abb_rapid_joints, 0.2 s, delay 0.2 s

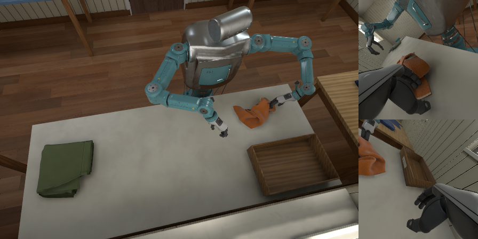R joints 99 40 -79 103 79 -65 19, 559 -100 161, 0 0 -100, 70 71 0, 40, tips 15 19 125, 22 74 125, 4 74 125. L joints 74 86 -81 97 129 -69 -93, 392 395 19, 0 -7 -100, -1 100 -7, 45, tips 15 -16 125, 21 -76 125, 5 -76 125. Torso joints 217. Base. Camera 958 -430 1208, -43 11 -89, 19 98 3
T_ROB_R: MoveAbsJ [99.3,40.2,-78.5,102.7,78.9,-64.6,18.6], vmax, fine, tool0;
T_ROB_R: g_MoveTo 39.9;
T_ROB_R: Set_thumb [14.6,19.1,124.7];
T_ROB_R: Set_index [21.6,73.8,125.4];
T_ROB_R: Set_middle [4.1,74.1,125.3];
T_ROB_L: MoveAbsJ [74.1,85.6,-80.6,96.9,129.2,-68.6,-93.0], vmax, fine, tool0;
T_ROB_L: g_MoveTo 45.3;
T_ROB_L: Set_thumb [15.2,-16.1,124.6];
T_ROB_L: Set_index [21.3,-76.4,125.4];
T_ROB_L: Set_middle [4.5,-76.4,125.4];
Set_torso [217.1];
Set_base [0.0,0.0,0.0];

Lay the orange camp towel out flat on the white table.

T_ROB_R: g_MoveTo 40.2;
T_ROB_R: Set_thumb [14.7,18.8,124.7];
T_ROB_R: Set_index [21.5,73.2,125.3];
T_ROB_R: Set_middle [4.1,74.0,125.2];
T_ROB_L: MoveAbsJ [73.9,85.5,-80.7,96.9,129.1,-68.3,-93.1], vmax, fine, tool0;
T_ROB_L: g_MoveTo 36.4;
T_ROB_L: Set_thumb [15.2,-25.1,123.6];
T_ROB_L: Set_index [21.1,-71.7,125.2];
T_ROB_L: Set_middle [4.1,-73.7,124.8];
Set_base [0.1,-0.2,0.0];
